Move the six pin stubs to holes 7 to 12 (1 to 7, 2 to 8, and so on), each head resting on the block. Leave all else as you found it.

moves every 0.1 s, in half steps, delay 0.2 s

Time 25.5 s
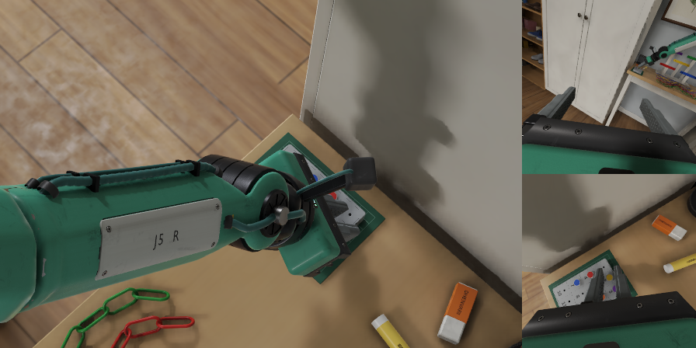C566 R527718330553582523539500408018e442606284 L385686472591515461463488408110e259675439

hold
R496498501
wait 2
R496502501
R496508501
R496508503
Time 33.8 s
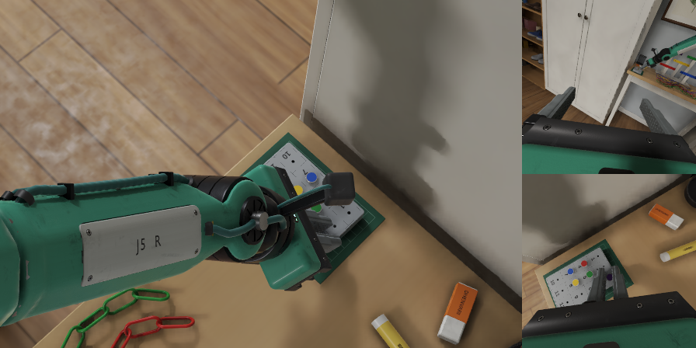C566 R523719327553582522539500408012e441605282 L384686472591514461463488408110e259675439

R498494500
R498488500500500500497
R496484501500500500507
R496482499
hold
R496494501
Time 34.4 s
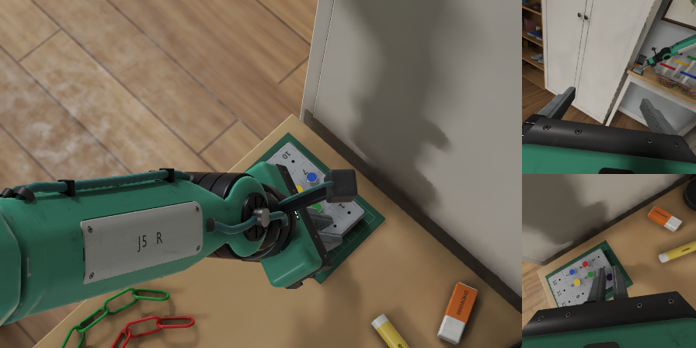C566 R523717327553582522539500408012e441603281 L385686472591514461463488408110e259675439

hold
hold
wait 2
R489494508
R479490518
R465492532
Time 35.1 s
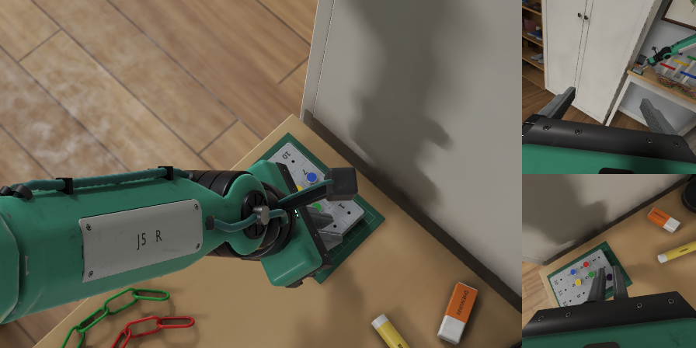C566 R522717328553582522539500408012e441602281 L385686472591515461463488408110e259675439

R453494546e482516487
R460498539
R475502522
R488500512
R495500505502500500500
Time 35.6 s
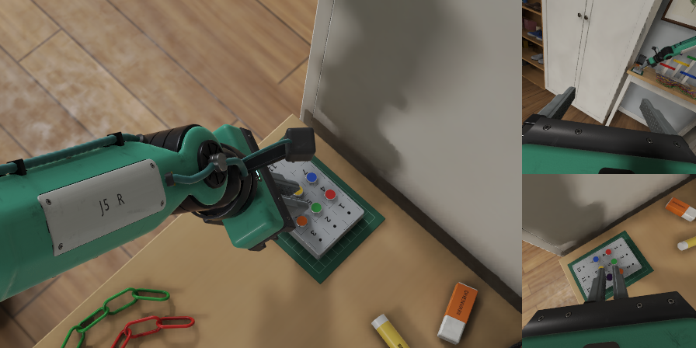C566 R513716336553582522539499408012e437605278 L384686472591514461463488408110e259675439

hold
hold
R496500499
R496504499
R498504498
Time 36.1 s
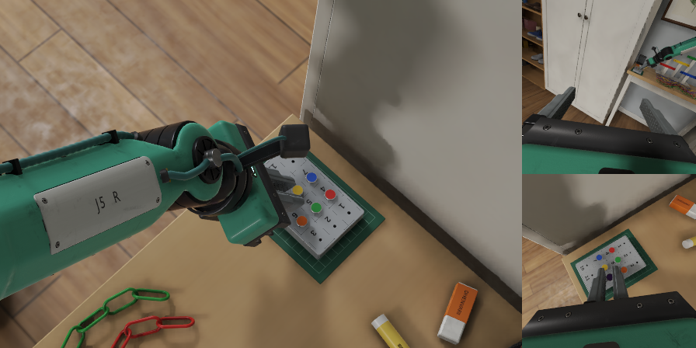C566 R513717337553582523539500408012e437606278 L385686472591515461463488408110e259675439

hold
R498500500
hold
R498502498
R498502498
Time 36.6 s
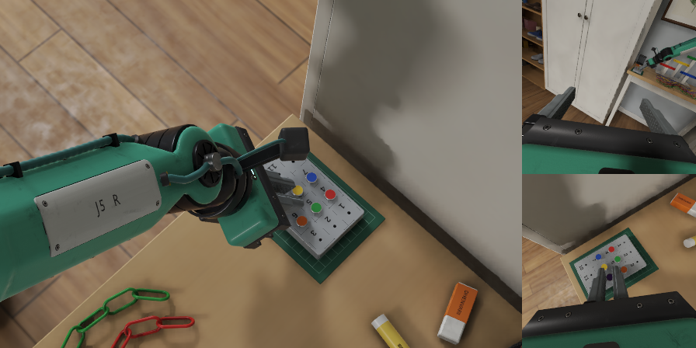C566 R513718337553582523539500408012e437607279 L384686472591514461463488408110e259675439

hold
hold
R496500501
R496504501
R496504499
R498502498500502500510
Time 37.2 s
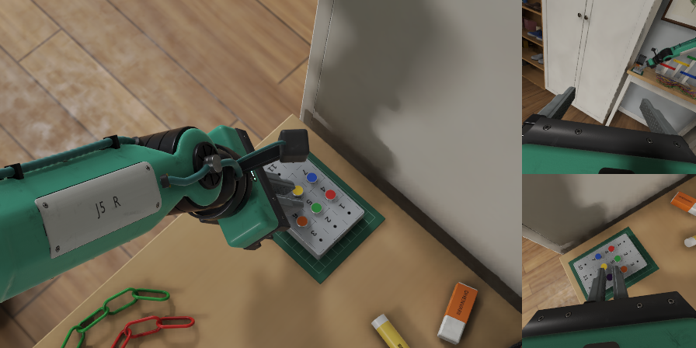C566 R513719337553582523539500408012e437608279 L385686472591515461463488408110e259675439

R498500498500502500506
hold
hold
R496498501
R496494501
